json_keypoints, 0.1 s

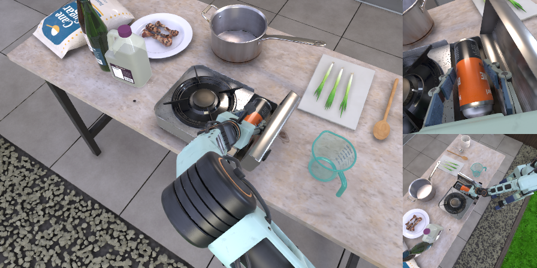R 648 -31 927, 54 -56 -63, -72 -69 -1, 67. Camera 127 222 1734, 53 -10 -84, -22 -98 -2
{"arm": {"points": [583.0, 36.2, 1001.9, 679.7, -0.7, 927.2, 616.7, -61.1, 926.3]}}

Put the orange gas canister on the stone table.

{"arm": {"points": [583.0, 35.7, 998.6, 679.6, -0.8, 923.7, 617.3, -61.0, 922.8]}}
